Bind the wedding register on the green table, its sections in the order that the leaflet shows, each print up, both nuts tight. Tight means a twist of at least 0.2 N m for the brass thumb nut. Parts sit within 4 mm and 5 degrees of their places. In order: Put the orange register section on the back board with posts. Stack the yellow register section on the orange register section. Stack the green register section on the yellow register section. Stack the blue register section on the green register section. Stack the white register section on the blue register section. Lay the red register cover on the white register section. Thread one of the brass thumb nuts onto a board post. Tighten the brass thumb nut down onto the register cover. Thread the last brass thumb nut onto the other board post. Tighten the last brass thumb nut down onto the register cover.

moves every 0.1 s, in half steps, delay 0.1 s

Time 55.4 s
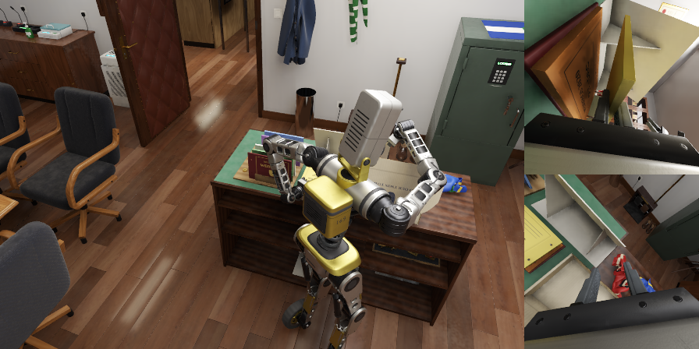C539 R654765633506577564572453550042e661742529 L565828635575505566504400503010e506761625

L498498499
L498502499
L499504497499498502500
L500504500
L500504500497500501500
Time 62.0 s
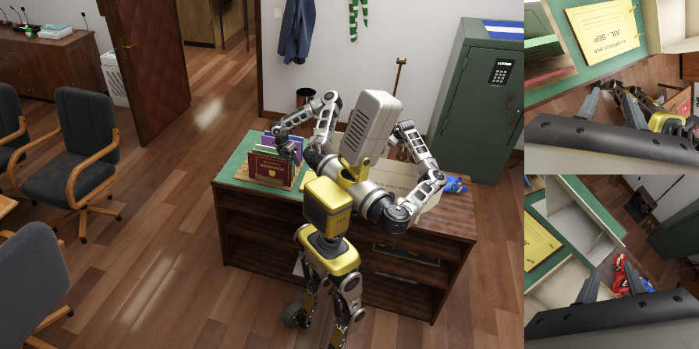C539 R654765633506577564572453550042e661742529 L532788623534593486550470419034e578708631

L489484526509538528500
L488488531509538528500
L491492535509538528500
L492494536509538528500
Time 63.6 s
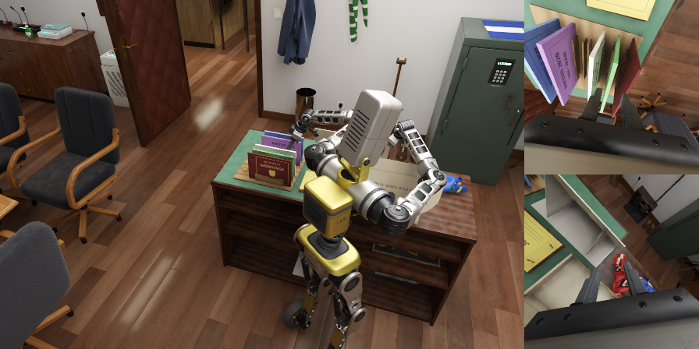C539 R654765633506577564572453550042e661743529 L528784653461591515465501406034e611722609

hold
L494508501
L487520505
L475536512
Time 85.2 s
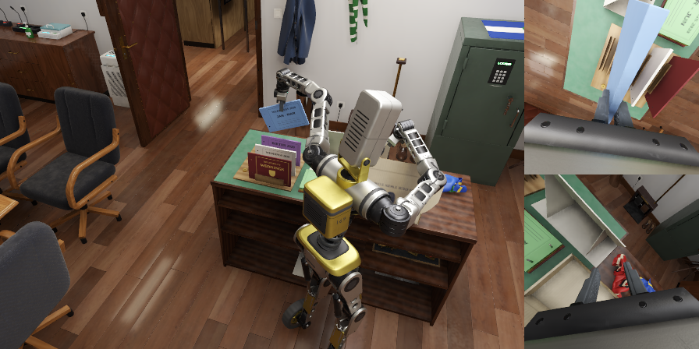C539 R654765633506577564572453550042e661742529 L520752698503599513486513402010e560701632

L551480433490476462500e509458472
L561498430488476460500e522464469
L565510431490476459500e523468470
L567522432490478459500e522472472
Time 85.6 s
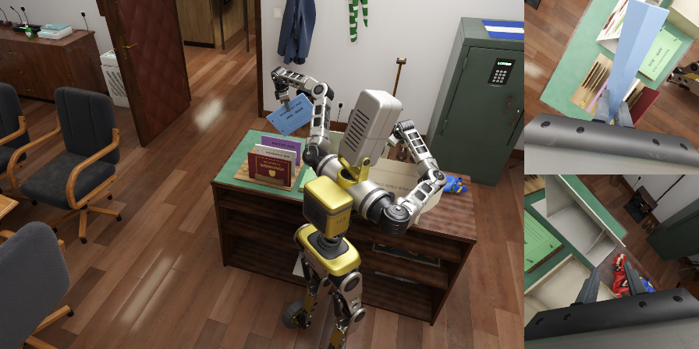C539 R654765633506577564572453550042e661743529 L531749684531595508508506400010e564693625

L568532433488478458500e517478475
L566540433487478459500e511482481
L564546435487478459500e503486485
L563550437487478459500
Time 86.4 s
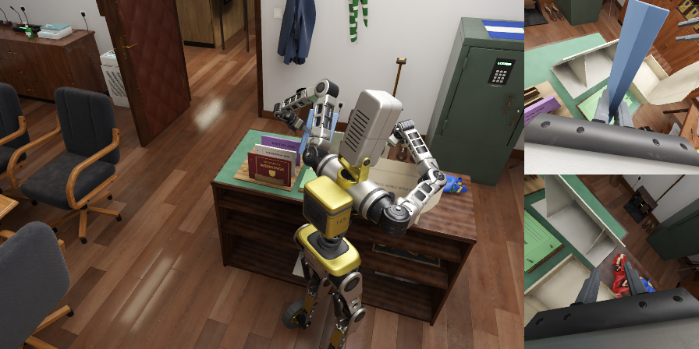C539 R654765633506577564572453550042e661743529 L559769656579560512535472411010e562690623

L557550452480482462500e451522529
L552548456478480461500e444534535
L550544459478480461500
L547540464479480464500
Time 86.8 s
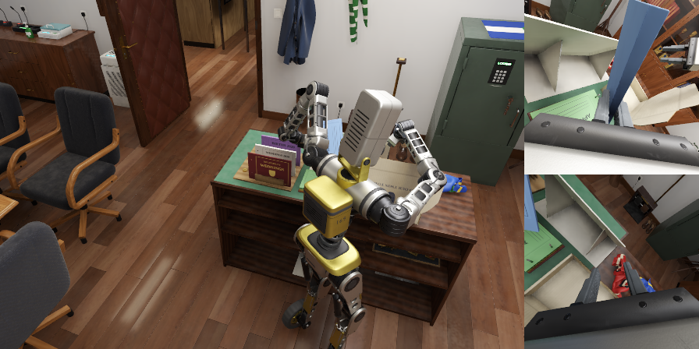C539 R654765633506577564572453550042e661743529 L572781645591537518536447423010e550697630

L542536468479478464500
L535534471479476464500
L528532473478476465500
L521532476477476467500
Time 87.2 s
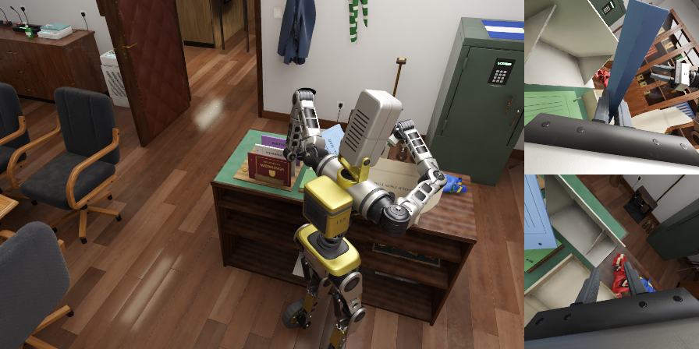C539 R654765633506577564572453550042e661743529 L581790638594513533530424442010e534713637

L516534477477474470500
L509536480476472471500
L503540482476470471500
L493546485473472472500
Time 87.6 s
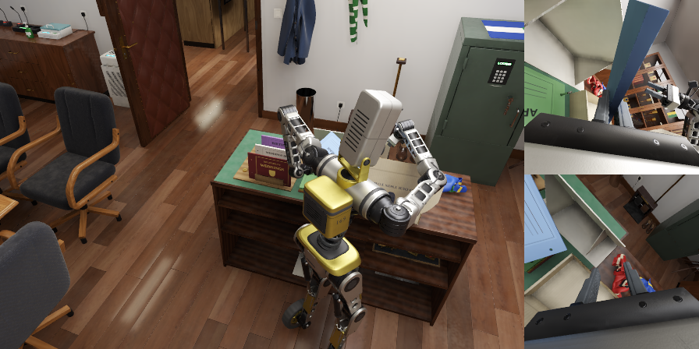C539 R654765633506577564572453550042e661743529 L584797634587501549523411461010e517736636

L482554490472474473500
L473560493471474475500
L466564496470476477500
L463564497475482480500
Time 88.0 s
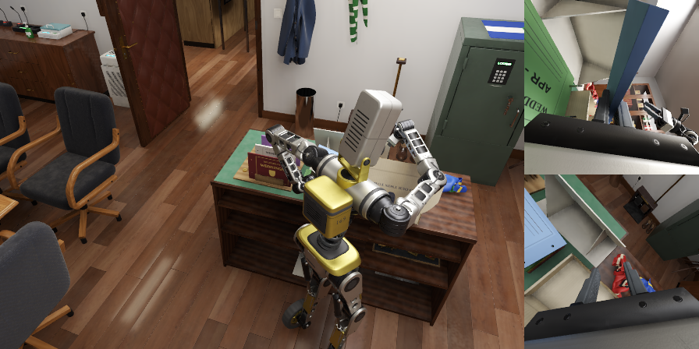C539 R654765633506577564572453550042e661743529 L579810632574498567510401487010e507757627

L468558500481486485500
L478542500488492489500
L490526500
L497512501500498500500
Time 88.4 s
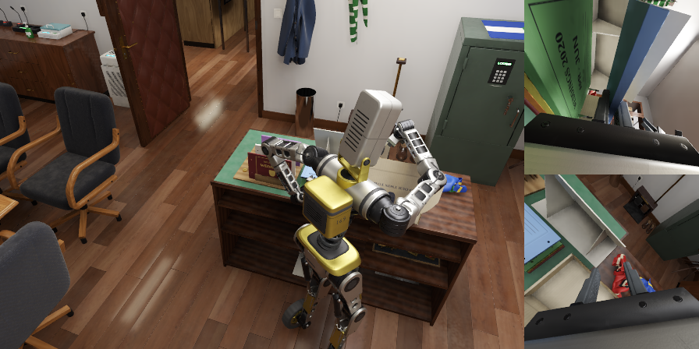C539 R654765633506577564572453550042e661743529 L573821632568500573500400500010e504765622

hold
hold
L500498500
hold
L498500499502500497500
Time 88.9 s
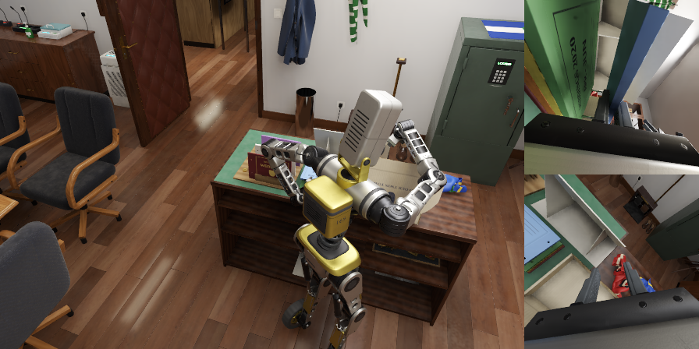C539 R654765633506577564572453550042e661743529 L573822632568501574500400501010e504765622

L497504498
L497508498504500498500
L498508499
L500508500
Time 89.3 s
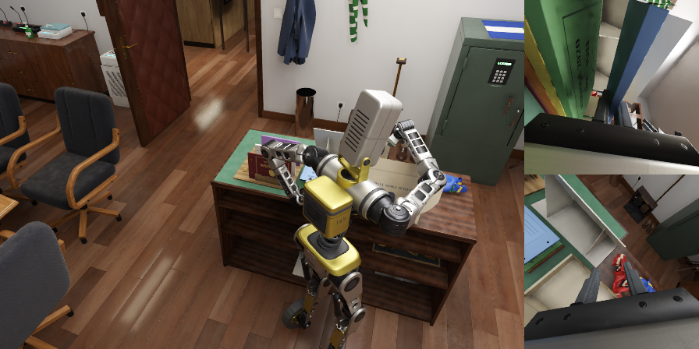C539 R654765633506577564572453550042e661743529 L572824632568499574499400499010e503767620

L500508500
L500508500500500500500
L500508500499500502500
L500506500499500502500
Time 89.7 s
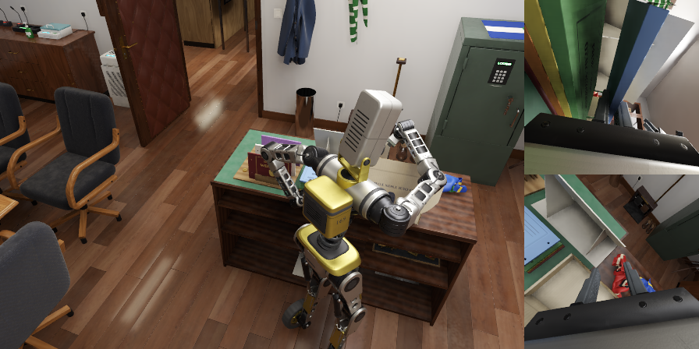C539 R654765633506577564572453550042e661743529 L573826632568499574499400500010e503768620

L500504500499500502500
L500504500499500502500
L500504500498500503500
L500506500
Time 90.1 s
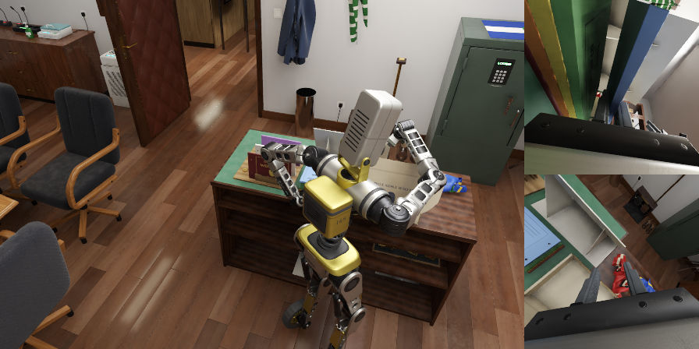C539 R654765633506577564572453550042e661743529 L573828632568502574501400502010e503768620

L500506500499500502500
L500506500497500501500
L500504500498500503500
L500504500
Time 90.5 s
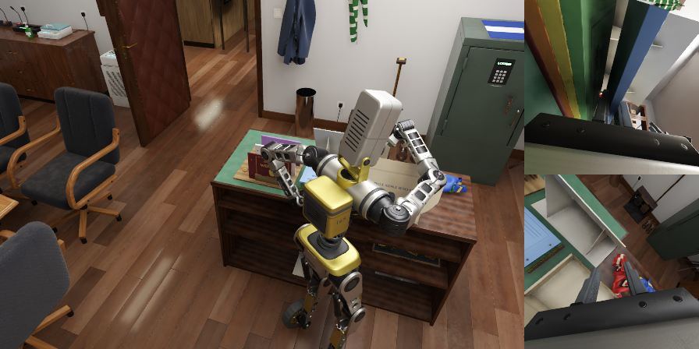C539 R654765633506577564572453550042e661743529 L573829632568506574503400505010e503768620

L500504500499500502500
hold
hold
hold
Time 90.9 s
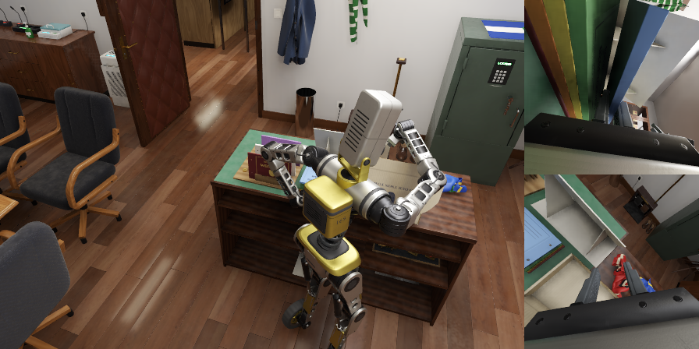C539 R654765633506577564572453550042e661743529 L573830632567507573504400506010e503768620

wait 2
L500500500500500500510
hold
L500500500502500501503
L498500499
L496500495
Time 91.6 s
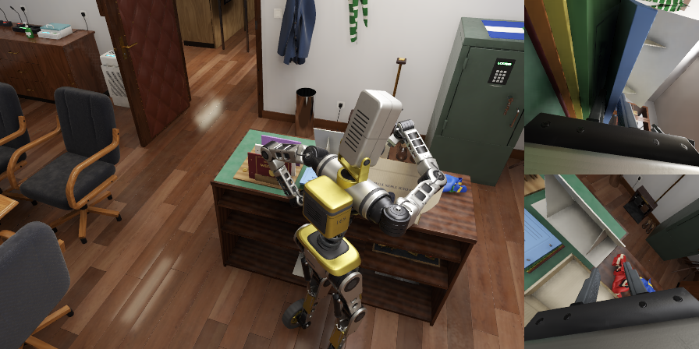C539 R654765633506577564572453550042e661743529 L573830632567508573505400506018e503768620

L491498489
L484498481
L477500474
L471500468500500500503
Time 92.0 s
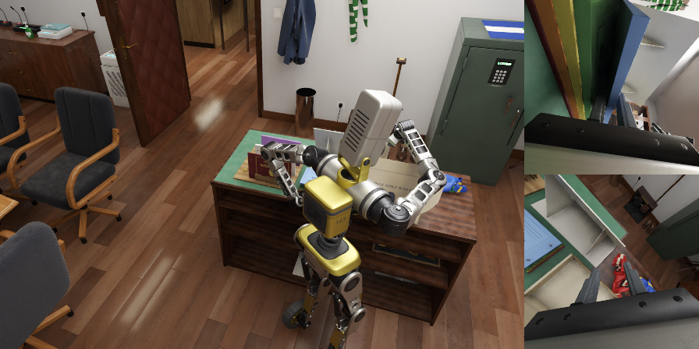C539 R654765633506577564572453550042e661743529 L569830628567508573505400506018e502768619

L466500464
L469496464
L467490463
L470478470
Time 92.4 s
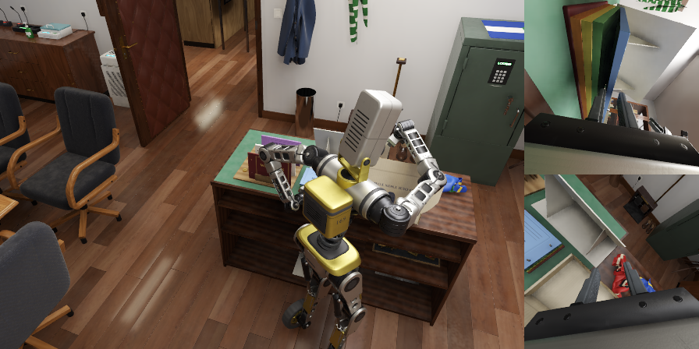C539 R654765633506577564572453550042e661743529 L563829621567508573505400506021e500768617

L480460479
L494448491500502500509
L506446502501508503500
L511454505503514509511
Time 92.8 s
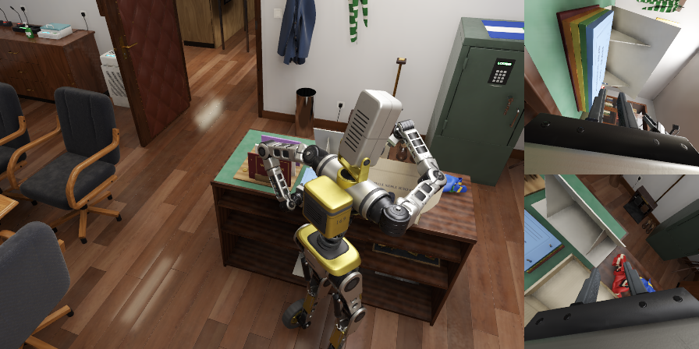C539 R654765633506577564572453550042e661743529 L560820618568508572506400506030e501760622

L508468498504522515500
L501482491505530521500
L494492484506536523500
L486494481506538526500
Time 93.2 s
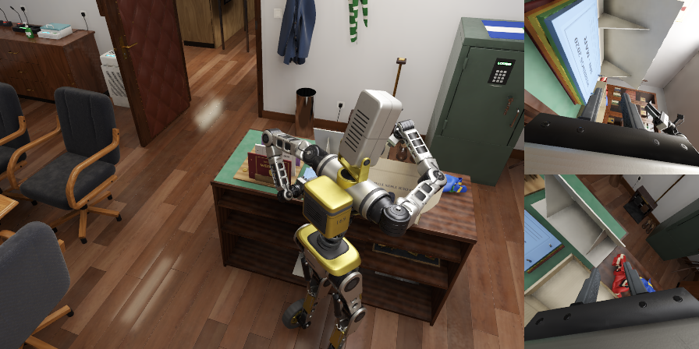C539 R654765633506577564572453550042e661743529 L561814617579516559520402500034e508748630

L481490482508540527500
L478486482509540526500
L474482485507540525500
L474476489506540526500
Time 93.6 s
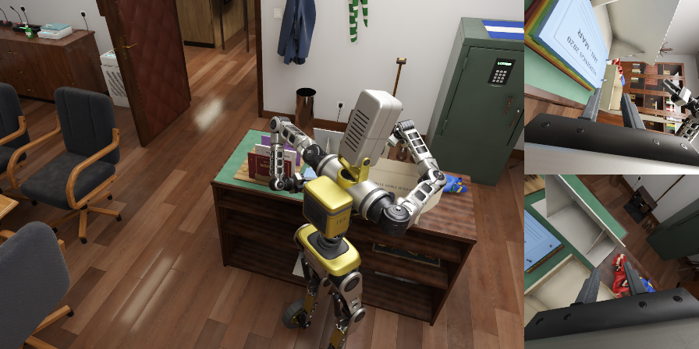C539 R654765633506577564572453550042e661743529 L556811613589531534537408486034e520735637

L475474495508538527500
L477474498508538527500
L476472503506540526500
L480470508507540525500
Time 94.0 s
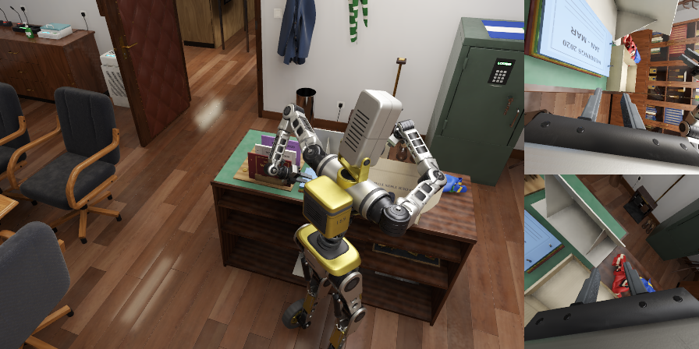C539 R654765633506577564572453550042e661743529 L550805611587549509549419468034e538723641

L484470513509538526500
L485472519511538527500
L488474521511538527500
L490476525511538527500
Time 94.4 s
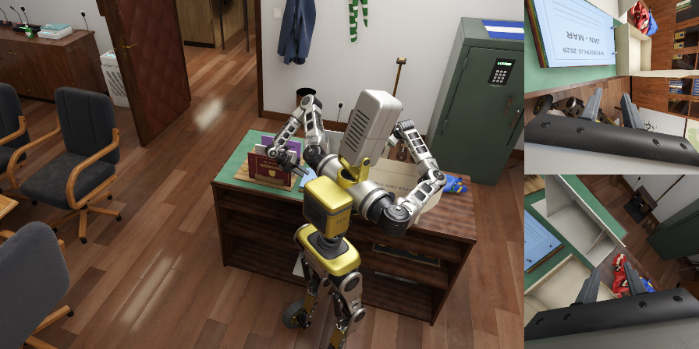C539 R654765633506577564572453550042e661743529 L546798615572568486551434444034e559714639

L493478527512536528500
L496482531513536526500
L496484534513538526500
L495484535513538526500
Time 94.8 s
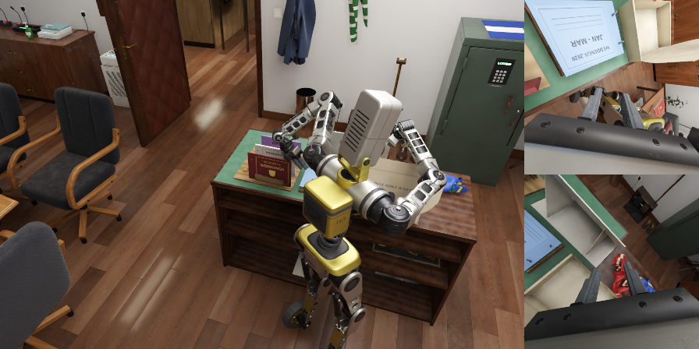C539 R654765633506577564572453550042e661743529 L545794621554581477545449427034e578709631

L495486538513536526500
L496486541515536527500
L494486544514536529500
L493488546514536529500
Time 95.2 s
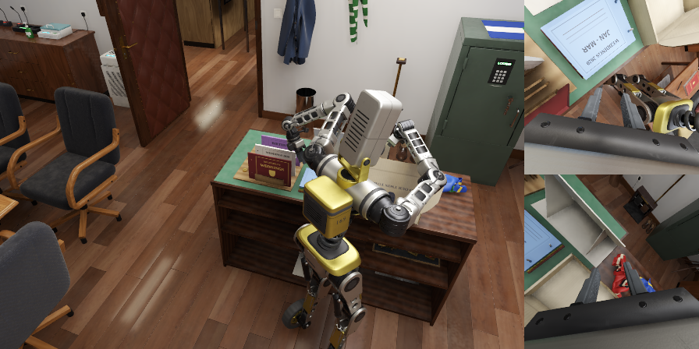C539 R654765633506577564572453550042e661742529 L544790631524594475529468410034e592709623

L489488548515536527500
L487488550515536527500
L486490551514536529500
L485490553516534530500
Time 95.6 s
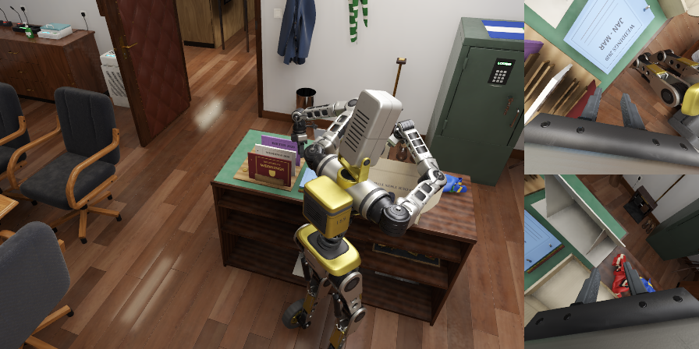C539 R654765633506577564572453550042e661742529 L541788643497598483507483402034e602713616

L482490554517534529500
L480492554517534529500
L480492554518534530500
L481492555518534527500e519516484
